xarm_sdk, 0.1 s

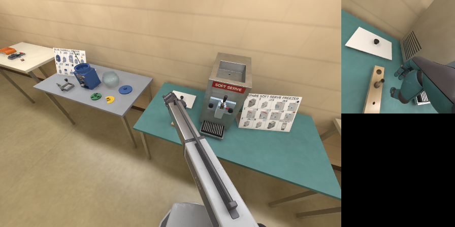R 756 408 158, 0 1 -100, 89 -46 0, 30, tips 15 25 122, 23 70 123, 6 70 123, -8 31 78, -18 32 70. Base. Head 21 48. Camera 27 201 961, 62 24 -75, 36 -93 0
arm.set_servo_cartesian([755.8, 407.9, 157.6, -179.8, -0.4, 62.4])
arm.set_gripper_position(272)
arm.move_thumb(14.8, 25.0, 122.0)
arm.move_index(23.5, 69.7, 122.8)
arm.move_middle(6.2, 69.9, 122.7)
arm.move_ring(-8.5, 31.2, 78.1)
arm.move_little(-18.2, 31.8, 70.4)
base.move(0.0, 0.0, 0.0)
head.move(21.2, 48.4)

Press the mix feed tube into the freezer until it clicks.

arm.set_servo_cartesian([760.4, 411.8, 147.4, -179.8, -0.4, 62.3])
arm.set_gripper_position(267)
arm.move_thumb(14.9, 25.6, 121.7)
arm.move_index(23.2, 69.9, 122.9)
arm.move_middle(6.1, 70.2, 122.9)
arm.move_ring(-8.5, 31.0, 77.2)
arm.move_little(-17.8, 32.8, 70.2)
base.move(0.0, 0.1, 0.0)
